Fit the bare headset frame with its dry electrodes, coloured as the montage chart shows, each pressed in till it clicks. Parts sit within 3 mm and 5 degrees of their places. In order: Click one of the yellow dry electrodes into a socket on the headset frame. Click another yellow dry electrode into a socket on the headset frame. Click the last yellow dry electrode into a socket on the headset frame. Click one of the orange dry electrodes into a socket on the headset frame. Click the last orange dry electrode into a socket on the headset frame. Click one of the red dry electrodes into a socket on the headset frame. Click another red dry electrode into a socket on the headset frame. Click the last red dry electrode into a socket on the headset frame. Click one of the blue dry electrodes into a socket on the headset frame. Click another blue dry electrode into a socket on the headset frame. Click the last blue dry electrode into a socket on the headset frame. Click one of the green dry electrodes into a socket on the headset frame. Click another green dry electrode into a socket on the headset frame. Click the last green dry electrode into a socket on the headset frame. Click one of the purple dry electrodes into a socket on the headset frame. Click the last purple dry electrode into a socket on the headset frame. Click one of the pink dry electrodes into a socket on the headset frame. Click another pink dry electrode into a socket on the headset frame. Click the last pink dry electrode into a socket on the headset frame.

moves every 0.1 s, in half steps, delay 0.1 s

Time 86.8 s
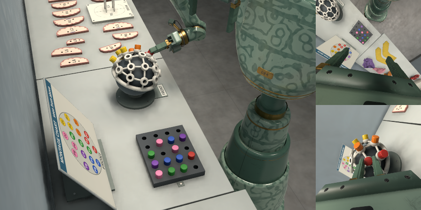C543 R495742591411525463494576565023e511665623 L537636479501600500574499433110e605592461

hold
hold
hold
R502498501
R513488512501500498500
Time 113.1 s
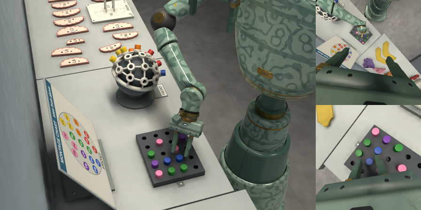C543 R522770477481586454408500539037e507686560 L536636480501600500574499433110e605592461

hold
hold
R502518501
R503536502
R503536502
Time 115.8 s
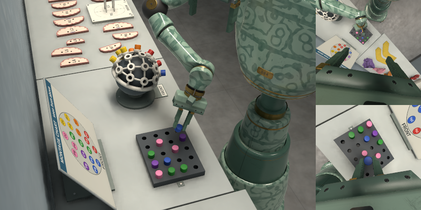C543 R521755496466589468406467507023e499675565 L536636480501600500574499433110e605592461

R497488552526480519500
R497490552528480520500
R496490554528482520500
R497488552528482520500
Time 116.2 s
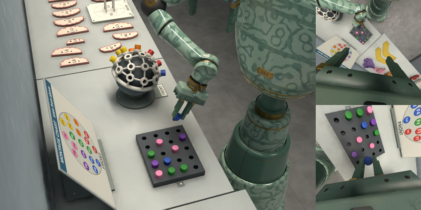C543 R521753508457588479412454485023e498673565 L536636480501600500574499433110e605592461

R497490552529482518500
R497492552530484517500
R496492554530486517500
R498492555532486518500
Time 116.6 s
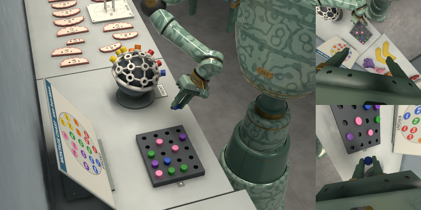C543 R520751519448585491422448463023e498672565 L536636480501600500574499433110e605592461

R499492553533488516500
R497494552533488516500
R497496552534490514500
R498496555534492514500
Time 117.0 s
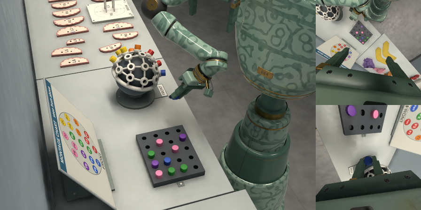C543 R520749531438578505433451444023e499673563 L537636480501600500574499433110e605592461

R495494558534492514500
R490496562534492514500
R476502561526496511500
R462506554519498508500
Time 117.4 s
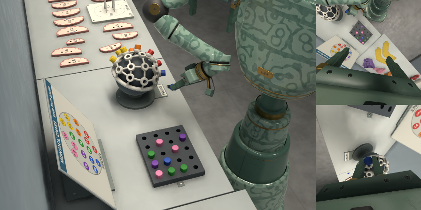C543 R518748543430568519442461428023e500675559 L537636480501600500574499433110e605592461

R466506537
R479504519
R490502507
R496502502502500501500
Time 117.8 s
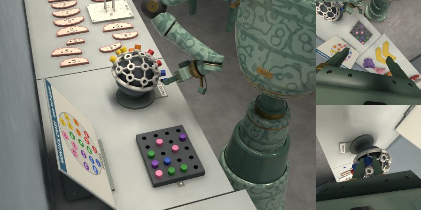C543 R512750552427564524444465425023e499674566 L536636480501600500574499433110e605592461

hold
R500500500500500500500
hold
hold
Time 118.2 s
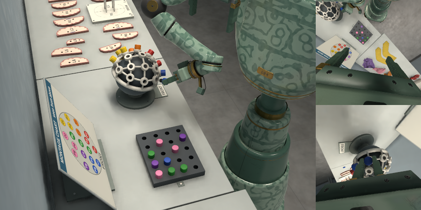C543 R511750552427564524445465424023e499674566 L536636479501600500574499433110e605592461

R502498501
hold
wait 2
R494502505
R489506509
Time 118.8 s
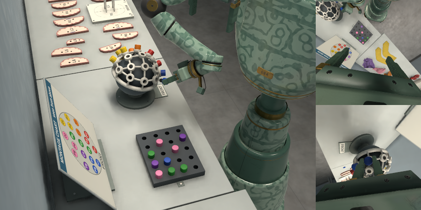C543 R511750552427564524445465424023e499674566 L536636480501600500574499433110e605592461

R481506513
R477506515e495500541
R474506516e497502549
R474506516e497496539
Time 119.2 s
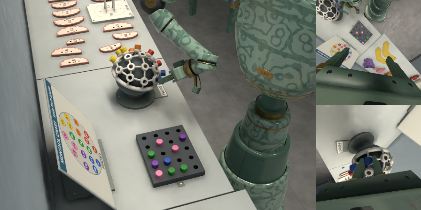C543 R506752555427564524444465425023e498673572 L536636479501600500574499433110e605592461

R477506515e495492531
R477506515500500500500e498494530
R477504515
hold
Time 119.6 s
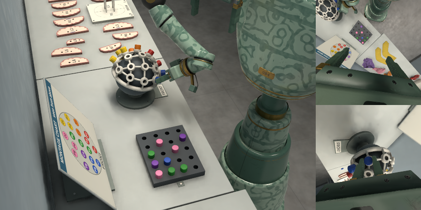C543 R504752556428565523445465424023e497673579 L538636479500600500574500433110e605592461

R487502508e504508508
R498500503e507514505
R498500503
R498500503
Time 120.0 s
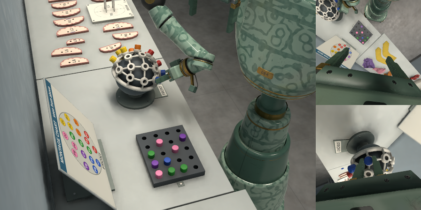C543 R504752556428565524444465425023e498674580 L536636480501600500574499433110e605592461

hold
hold
R498500503500500503510
R500498503500500503514
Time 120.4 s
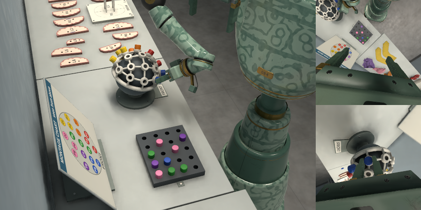C543 R504752556427565524444465425023e498674580 L537636479501600500574499433110e605592461

hold
R504498498
R514496490
R530492479498500499500
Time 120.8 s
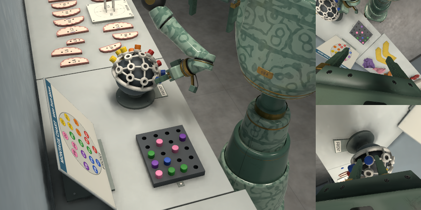C543 R505752556427564524445465425037e498675579 L536636480501600500574499433110e605592461

R546490457492502494500
R551488438484502488500
R536494432476504485500
R514500436473506483500
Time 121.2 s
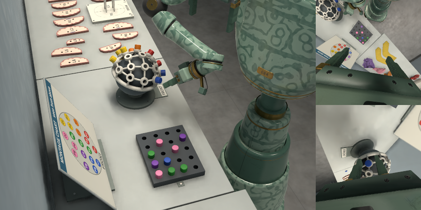C543 R514750546431570519442462428037e500677573 L537636480501600500574499433110e605592461

R501504440471506482500
R497504442470506481500
R497506439469508478500
R499506436469510478500
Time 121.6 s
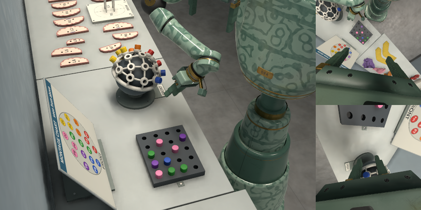C543 R514751532442581506432456441037e498675573 L536636480501600500574499433110e605592461

R499506436469510478500
R498508437469510478500
R498508437470512476500
R498508437473514476500
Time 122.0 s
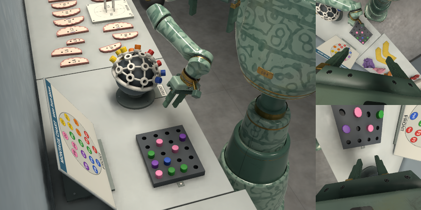C543 R514753518456589491421457457037e497672574 L536636480501600500574499433110e605592461

R498510437473514476500
R498512437473514476500
R500514438473516476500
R500514438474516474500
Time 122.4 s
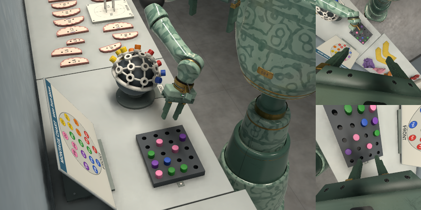C543 R513755504471593476410465474037e497672574 L536636479501600500574499433110e605592461

R500514438475516473500
R498514437475518473500
R497516439477518474500
R499518440478518472500
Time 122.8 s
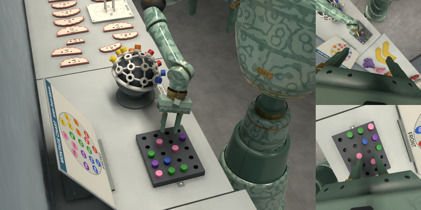C543 R512758491485591462402480491037e498674572 L536636480501600500574499433110e605592461

R499524433480516473500
R498530430485514477500
R499540450489510485500
R500544476495506494500
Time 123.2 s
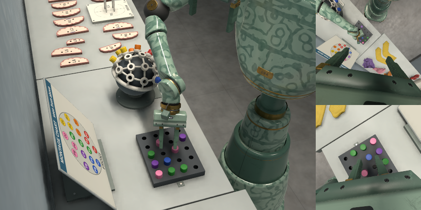C543 R512764476497587451400498503037e501678565 L536636480501600500574499433110e605592461

R500534493
R500520500
R502510501
R502504501500500500500
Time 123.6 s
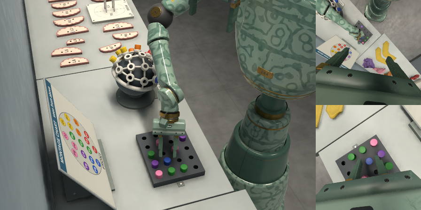C543 R512770474497587450400499505037e504682561 L536636480501600500574499433110e605592461

hold
hold
hold
R499518502
R499534502
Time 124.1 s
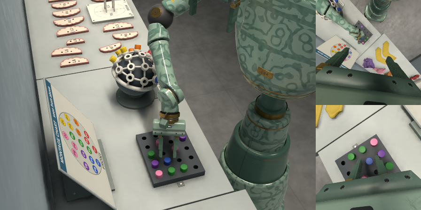C543 R512771474497587450400499505037e505683561 L536636480501600500574499433110e605592461

R502536501
R502526501
R502514501
hold
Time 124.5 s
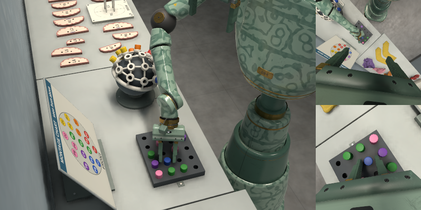C543 R512778474497587450400500505037e507686559 L536636479501600500574499433110e605592461

hold
R500498500498500499475
hold
hold
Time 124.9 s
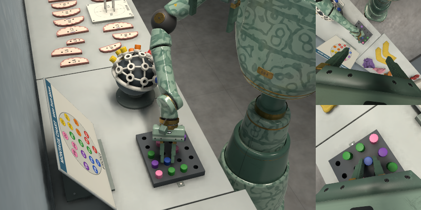C543 R512778474498586450400500505024e508686559 L536636480501600500574499433110e605592461

hold
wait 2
R500480500
R502456501
R501430506503502502500
